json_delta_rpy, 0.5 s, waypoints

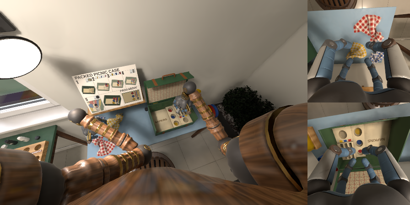R 503 -293 301, 0 -1 -100, 68 74 0, 34, tips 0 -27 179, 27 0 179, 0 27 179, -27 0 179. L 393 367 295, 0 0 -100, -79 61 0, 65, tips 0 42 179, 42 0 179, 0 -42 179, -42 0 179. Base. Camera 104 -11 1083, 53 -7 -84, -13 -99 0

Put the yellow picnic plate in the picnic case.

{"right": {"position": {"x": -1.5, "y": -2.5, "z": 7.0}, "rotation": {"roll": 0.3, "pitch": 0.0, "yaw": -2.1}, "thumb": {"thumb_x": 0.0, "thumb_y": 0.2, "thumb_z": -0.3}, "index": {"index_x": 0.4, "index_y": 0.0, "index_z": 0.2}, "middle": {"middle_x": 0.0, "middle_y": 0.4, "middle_z": 0.2}, "ring": {"ring_x": -0.4, "ring_y": 0.0, "ring_z": 0.2}}, "left": {"position": {"x": -4.0, "y": 8.1, "z": 2.6}, "rotation": {"roll": 0.4, "pitch": 0.1, "yaw": -7.1}, "thumb": {"thumb_x": 0.0, "thumb_y": 0.2, "thumb_z": 0.0}, "index": {"index_x": 0.4, "index_y": 0.0, "index_z": 0.3}, "middle": {"middle_x": 0.0, "middle_y": -0.5, "middle_z": 0.3}, "ring": {"ring_x": -0.5, "ring_y": 0.0, "ring_z": 0.3}}}
